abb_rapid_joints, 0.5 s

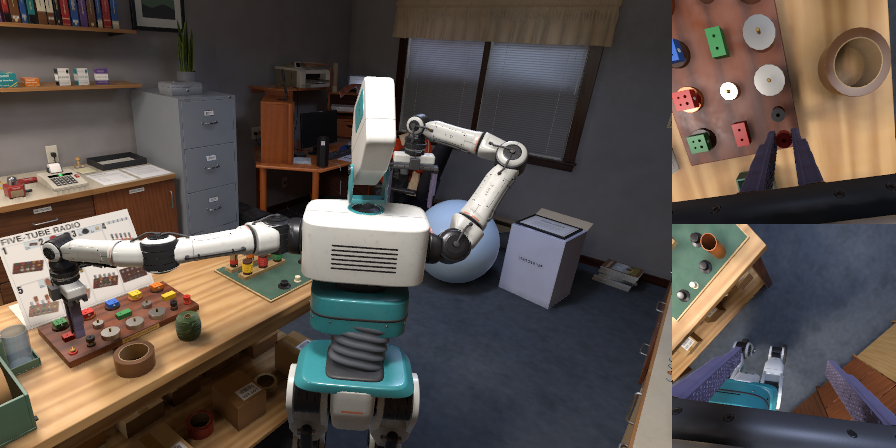R joints 148 35 -108 102 -42 99 -117, 341 -150 406, 0 0 -100, 0 -100 0, 128. L joints 88 128 -98 53 -82 83 65, -63 789 95, 1 -1 -100, -64 -77 0, 22. Torso joints 380. Base. Camera -1086 44 884, 93 3 -37, 5 -100 5
T_ROB_R: MoveAbsJ [148.2,35.5,-108.3,102.2,-41.5,98.5,-117.3], vmax, fine, tool0;
T_ROB_R: g_MoveTo 128.0;
T_ROB_L: MoveAbsJ [87.7,127.8,-98.3,53.4,-82.1,83.2,65.2], vmax, fine, tool0;
T_ROB_L: g_MoveTo 22.2;
Set_torso [380.2];
Set_base [0.0,0.0,0.0];

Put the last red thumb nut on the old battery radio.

T_ROB_R: MoveAbsJ [148.2,35.4,-108.3,102.2,-41.5,98.6,-117.3], vmax, fine, tool0;
T_ROB_L: MoveAbsJ [91.3,124.3,-103.0,44.6,-81.8,81.1,63.2], vmax, fine, tool0;
T_ROB_L: g_MoveTo 0.0;
